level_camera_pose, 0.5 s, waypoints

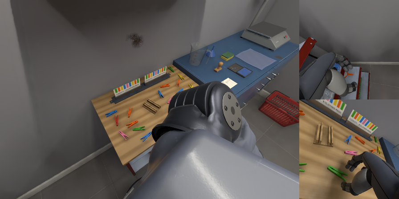R 185 629 413, -7 100 -2, -36 0 93, 37, tips 15 21 125, 24 72 125, 6 73 126, -10 40 66, -21 39 59. L -610 453 -108, 0 100 0, 93 0 -36, 36, tips 15 -21 124, 24 -72 125, 6 -73 125, -10 -40 66, -21 -39 60. Base. Head -58 52. Camera 664, 0 79 62, 100 0 0
R546657353493600498464500593037t500500500i500500500m500500500r500500500l500500500 L348613223500600500593500464036t500500500i500500500m500500500r500500500l500500500 B500500500 E500500

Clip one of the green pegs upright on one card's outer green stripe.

R546661353494600498464500593023t500507500i500494500m500492500r500500501 L348613223500600500593500465036t500501500
